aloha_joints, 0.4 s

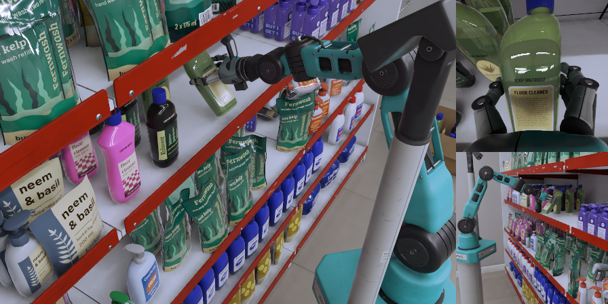R joints -32 19 100 -12 -5 83, 538 389 521, 66 64 -40, 70 -72 1, 79, tips 0 -49 122, 19 46 123, 0 45 123, -19 44 123. Camera -569 558 1188, 75 -16 -64, -20 -98 0
[-0.551, 0.336, 1.749, -0.202, -0.090, 1.455, 0.74, 0.000, -0.049, 0.122, 0.019, 0.046, 0.123, 0.000, 0.045, 0.123, -0.019, 0.044, 0.123]

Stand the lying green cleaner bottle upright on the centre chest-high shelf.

[-0.665, 0.318, 1.983, -0.109, -0.624, 1.489, 0.61, 0.000, -0.015, 0.118, 0.019, 0.026, 0.122, 0.000, 0.026, 0.122, -0.019, 0.026, 0.122]
